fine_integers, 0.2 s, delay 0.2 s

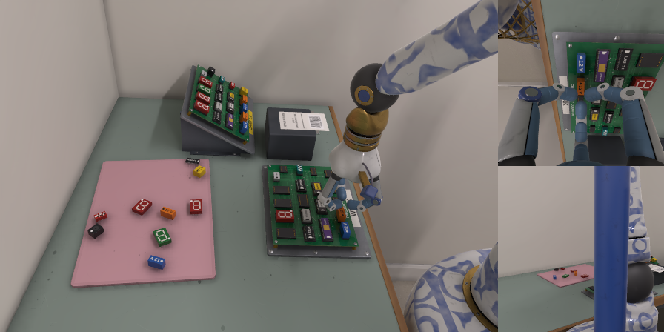R 318 -184 56, -1 0 -100, 88 -47 0, 12, tips 0 -14 133, 12 7 132, -12 7 132. Base. Camera 526 374 594, -3 -78 -63, -100 -1 6
31829,-18445,5616,-26893,-16238,107,1237,0,-1439,13261,1232,728,13215,-1180,728,13217,0,0,0

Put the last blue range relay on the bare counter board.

31826,-18443,6698,-26890,-16233,122,1499,0,-1513,13303,1375,802,13241,-1319,826,13273,-7,1,0
